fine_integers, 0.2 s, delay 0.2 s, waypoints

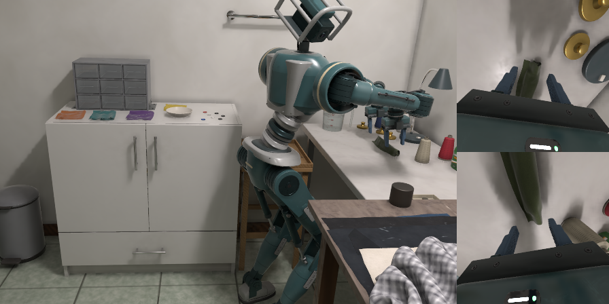R 525 -53 823, 13 -5 -99, 94 -31 14, 62. L 590 131 825, 14 -5 -99, 94 -32 15, 60. Base. Camera -887 -1383 1416, 38 86 -35, 92 -40 4
52508,-5299,82304,24508,17676,1194,6158,59003,13069,82481,24519,17545,1358,6034,0,0,0

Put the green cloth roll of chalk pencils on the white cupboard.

53162,-5693,79762,24508,17680,1196,6063,59691,12559,79937,24520,17547,1360,6034,-46,-1,2
